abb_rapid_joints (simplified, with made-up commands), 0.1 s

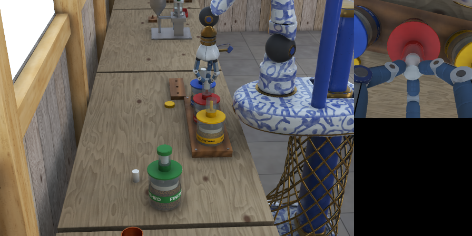R joints -43 0 -51 140 -2 40 -78, 327 -41 996, 0 -2 -100, 31 95 -2, 18, tips 0 -19 145, 14 8 145, -13 8 145. Torso joints 577. Base. Camera 525 1693 1749, -4 -88 -47, -100 4 0
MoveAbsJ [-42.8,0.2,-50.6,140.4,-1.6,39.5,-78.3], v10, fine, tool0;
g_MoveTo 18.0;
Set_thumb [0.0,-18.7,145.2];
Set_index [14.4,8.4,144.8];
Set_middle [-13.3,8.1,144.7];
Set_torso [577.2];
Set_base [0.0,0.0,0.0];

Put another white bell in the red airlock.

MoveAbsJ [-42.9,0.2,-50.6,140.4,-1.6,39.5,-78.2], v10, fine, tool0;
g_MoveTo 3.7;
Set_thumb [0.0,-15.7,144.2];
Set_index [10.4,5.4,143.8];
Set_middle [-10.4,6.1,143.7];
Set_base [0.0,0.1,0.0];
